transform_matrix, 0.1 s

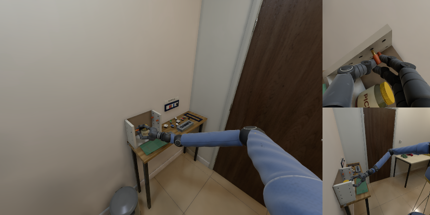R 932 -53 160, 62 79 -3, 50 -37 78, 0, tips 0 -10 175, 15 16 179, -15 0 173. Base. Camera 145 -32 729, 87 -25 -42, -27 -96 0
matrix: -0.606 0.505 0.615 0.932 0.496 -0.366 0.788 -0.053 0.623 0.782 -0.029 0.160; gripper: 0.000; thumb: 0.000 -0.010 0.175; index: 0.015 0.016 0.179; middle: -0.015 0.000 0.173
base: 0.000 0.000 0.000

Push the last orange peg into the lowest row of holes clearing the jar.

matrix: -0.605 0.513 0.609 0.934 0.492 -0.361 0.793 -0.045 0.626 0.779 -0.034 0.160; thumb: 0.000 0.008 0.166; index: 0.015 -0.010 0.167; middle: -0.015 -0.007 0.170
